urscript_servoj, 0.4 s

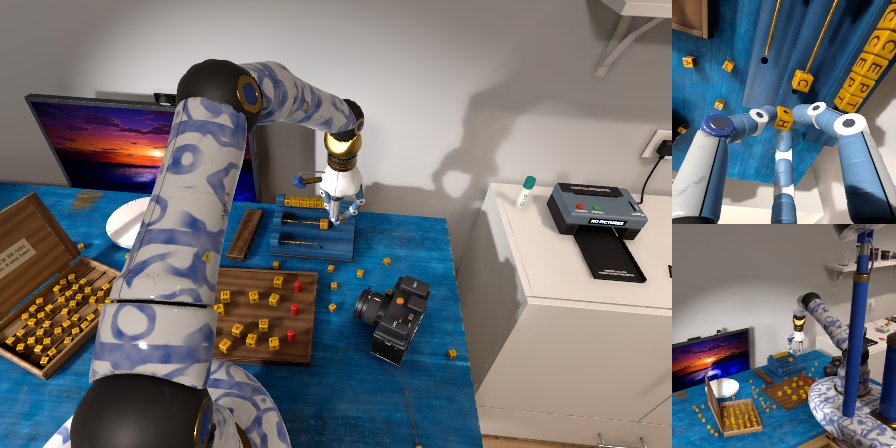R joints -2 58 -30 73 32 54 -22, 632 -143 103, 6 0 -100, 98 -20 6, 18, tips 0 -16 146, 16 9 146, -14 8 147. Torso joints 589. Base. Camera -78 -167 731, 73 3 -68, 7 -100 3
servoj([-0.0407, 1.0059, -0.5169, 1.2704, 0.5619, 0.9451, -0.3768])
rq_move(223)
set_thumb([0.000, -0.016, 0.146])
set_index([0.016, 0.009, 0.146])
set_middle([-0.014, 0.008, 0.147])
set_torso([0.589])
set_base([0.000, 0.000, 0.0000])

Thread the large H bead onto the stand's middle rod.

servoj([-0.0182, 1.0212, -0.4992, 1.2372, 0.5589, 0.9375, -0.4274])
rq_move(250)
set_thumb([0.000, -0.013, 0.145])
set_index([0.011, 0.006, 0.144])
set_middle([-0.009, 0.005, 0.144])
